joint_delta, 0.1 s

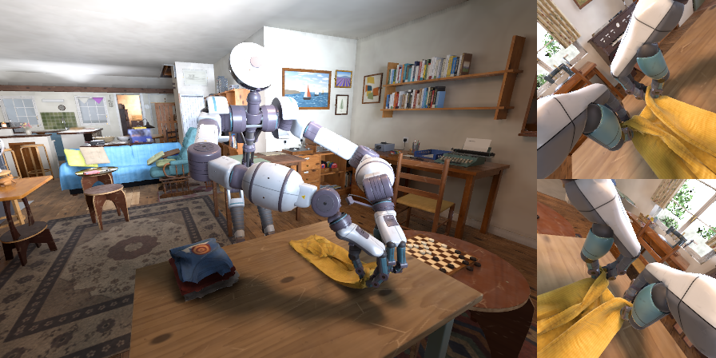R joints 98 14 -91 64 64 -42 19, 903 115 837, 5 0 -100, 77 63 4, 0, tips 23 52 151, 30 74 154, 6 72 153. L joints 80 41 -63 84 44 -56 30, 877 216 836, 5 2 -100, -97 22 -4, 2, tips 24 -50 151, 31 -74 154, 6 -71 154. Torso joints 469. Base. Camera 1388 -336 1308, -92 30 -27, 31 95 -2

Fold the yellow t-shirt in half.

R508510496522489500518499t503527488i499478491m500492496 L502507502516492494509498t502470486i499523491m500510496 B500500500
